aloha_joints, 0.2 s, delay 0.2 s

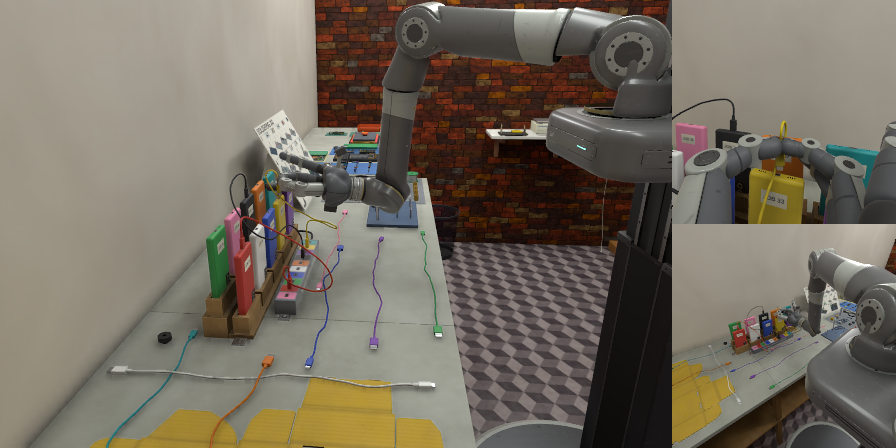R joints 32 78 -7 94 3 -121 141, 712 -265 1008, 98 12 18, 12 -99 1, 0, tips 0 -14 158, 30 126 156, 0 5 161, -30 33 184. Torso joints 910. Base. Camera 583 951 1338, 0 -94 -34, -100 1 -1
[0.559, 1.359, -0.117, 1.636, 0.055, -2.115, 2.468, 0.00, 0.000, -0.014, 0.158, 0.030, 0.126, 0.156, 0.000, 0.005, 0.161, -0.030, 0.033, 0.184, 0.910, 0.000, 0.000, 0.000]

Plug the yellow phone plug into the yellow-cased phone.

[0.553, 1.370, -0.107, 1.634, 0.051, -2.110, 2.464, 0.00, 0.000, -0.007, 0.154, 0.030, 0.126, 0.155, 0.000, -0.006, 0.153, -0.030, 0.023, 0.182, 0.910, 0.000, 0.000, 0.000]
